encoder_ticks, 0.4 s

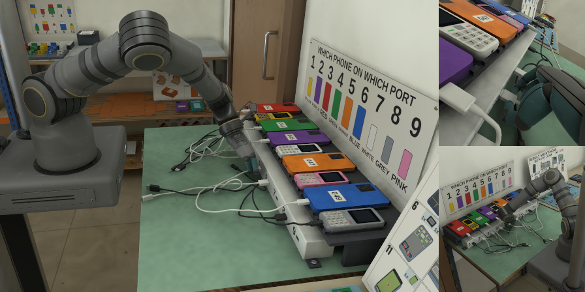R joints 33 56 56 110 81 -78 -10, 512 -12 14, 37 1 -93, 2 -100 0, 4, tips 13 27 90, 15 50 92, 6 37 53. Torso joints 566. Base. Camera 297 -776 502, 14 88 -46, 99 -15 1
2425,2689,2684,3301,2968,1165,1932,4,13,27,90,15,50,92,6,37,53,566,0,0,2048

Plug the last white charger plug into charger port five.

2414,2697,2680,3280,2967,1163,1921,0,18,44,82,19,32,80,6,38,53,566,0,0,2048
